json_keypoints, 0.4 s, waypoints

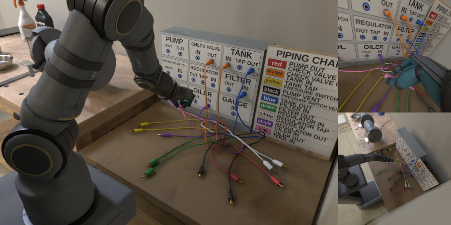R 519 12 123, 35 32 -88, 70 -72 1, 3, tips 17 28 104, 13 48 105, 6 38 52. Base. Camera -118 -407 550, 69 51 -51, 59 -81 -1
{"arm": {"points": [477.2, -26.8, 228.6, 511.0, 20.0, 122.8, 526.7, 3.8, 123.0], "thumb": [16.9, 27.9, 104.0], "index": [13.3, 47.9, 105.2], "middle": [5.8, 38.1, 52.2]}, "base": [0.0, 0.0, 0.000]}

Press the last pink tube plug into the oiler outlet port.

{"arm": {"points": [512.7, 29.6, 178.1, 577.2, 52.6, 79.1, 581.1, 33.0, 79.0], "thumb": [17.0, 47.0, 96.4], "index": [17.5, 28.9, 96.3]}}
